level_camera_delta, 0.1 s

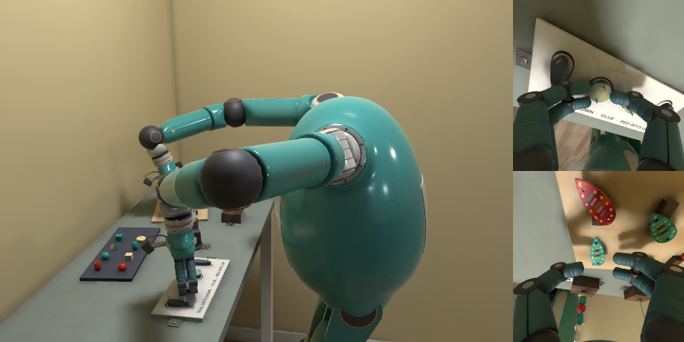R -224 537 1382, 39 92 2, -19 5 98, 37, tips 0 -28 129, 12 26 130, -12 26 131. L -158 555 927, 5 100 5, -23 -4 97, 24, tips 0 24 130, 12 -18 130, -12 -17 131. Base. Camera 577, 0 30 95, 100 1 0

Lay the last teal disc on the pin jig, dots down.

Rt500500500i500500500m500500500 L500500500500500500485t500496499i500504498m500502499
